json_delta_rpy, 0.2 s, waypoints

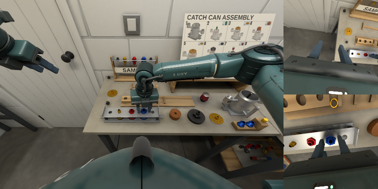R 406 -11 61, 0 0 -100, 10 -99 0, 41. L 442 347 263, 49 -4 -87, -10 -100 -1, 50. Base. Head 0 46. Camera 110 0 471, 70 0 -72, 0 -100 0

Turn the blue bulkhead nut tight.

{"right": {"position": {"x": -0.1, "y": -0.2, "z": -0.2}, "rotation": {"roll": 0.0, "pitch": 0.0, "yaw": 27.9}}, "base": {"forward": -0.2, "left": 0.0, "turn_left": 0.0}, "head": {"pan": -0.1, "tilt": 0.0}}
